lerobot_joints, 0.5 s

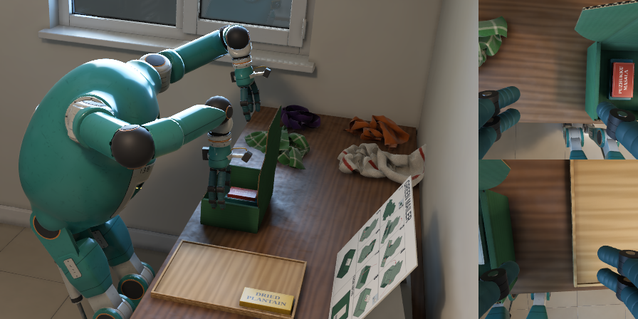R joints 106 78 -69 126 -83 89 -18, 421 -200 970, 11 -1 -99, 1 -100 1, 73, tips 0 -46 145, 12 45 147, -12 45 146. L joints 100 85 -45 132 -77 98 -16, 398 222 1054, 25 -2 -97, -1 -100 1, 72, tips 0 45 146, 12 -43 147, -12 -44 146. Torso joints 425. Base. Camera 771 -1723 1787, -18 89 -41, 97 23 7
{"right_j1.pos": 105.9, "right_j2.pos": 78.0, "right_j3.pos": -69.0, "right_j4.pos": 126.3, "right_j5.pos": -82.7, "right_j6.pos": 88.6, "right_j7.pos": -17.7, "right_grip.pos": 58, "right_thumb_x.pos": 0.0, "right_thumb_y.pos": -45.8, "right_thumb_z.pos": 145.4, "right_index_x.pos": 11.5, "right_index_y.pos": 44.6, "right_index_z.pos": 146.8, "right_middle_x.pos": -11.5, "right_middle_y.pos": 44.7, "right_middle_z.pos": 146.1, "left_j1.pos": 100.1, "left_j2.pos": 84.5, "left_j3.pos": -45.0, "left_j4.pos": 131.9, "left_j5.pos": -77.1, "left_j6.pos": 98.3, "left_j7.pos": -16.4, "left_grip.pos": 57, "left_thumb_x.pos": 0.0, "left_thumb_y.pos": 45.2, "left_thumb_z.pos": 145.7, "left_index_x.pos": 11.5, "left_index_y.pos": -43.5, "left_index_z.pos": 146.7, "left_middle_x.pos": -11.5, "left_middle_y.pos": -44.1, "left_middle_z.pos": 146.4, "t1.pos": 424.5, "forward.pos": 0.0, "left.pos": 0.0, "turn_left.pos": 0.0}

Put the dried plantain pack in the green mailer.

{"right_j1.pos": 100.6, "right_j2.pos": 83.6, "right_j3.pos": -71.1, "right_j4.pos": 109.3, "right_j5.pos": -83.3, "right_j6.pos": 86.6, "right_j7.pos": -41.5, "right_grip.pos": 59, "right_thumb_x.pos": 0.0, "right_thumb_y.pos": -46.6, "right_thumb_z.pos": 145.3, "right_index_x.pos": 11.5, "right_index_y.pos": 45.0, "right_index_z.pos": 146.8, "right_middle_x.pos": -11.5, "right_middle_y.pos": 45.1, "right_middle_z.pos": 146.1, "left_j1.pos": 99.9, "left_j2.pos": 84.4, "left_j3.pos": -45.2, "left_j4.pos": 131.9, "left_j5.pos": -77.4, "left_j6.pos": 98.2, "left_j7.pos": -16.3, "left_grip.pos": 57, "left_thumb_x.pos": 0.0, "left_thumb_y.pos": 45.4, "left_thumb_z.pos": 145.7, "left_index_x.pos": 11.5, "left_index_y.pos": -43.6, "left_index_z.pos": 146.5, "left_middle_x.pos": -11.5, "left_middle_y.pos": -43.8, "left_middle_z.pos": 146.4, "t1.pos": 425.7, "forward.pos": 0.1, "left.pos": 0.0, "turn_left.pos": 0.0}
